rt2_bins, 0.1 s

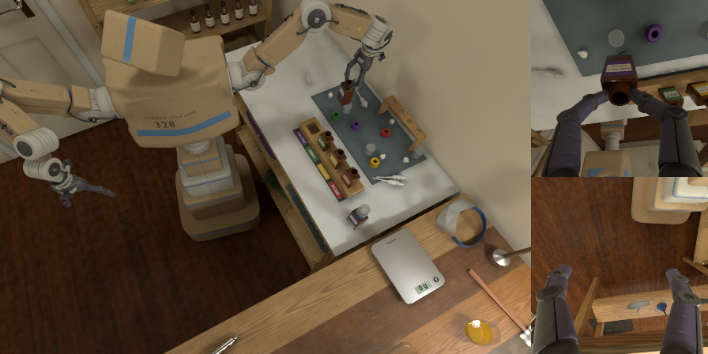R 301 -363 185, 0 0 -100, 0 100 0, 126, tips 0 -74 146, 0 74 147. L 59 680 211, 1 -23 -97, 100 3 0, 24, tips 0 21 145, 0 -20 146. Base. Camera 823 144 1145, -42 10 -90, 25 97 -1

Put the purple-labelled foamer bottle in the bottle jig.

0 128 128 128 128 128 128 0 128 128 128 128 128 128 137 108 123 128 128 135 236 128 128 128 128 128 128 128 128 128
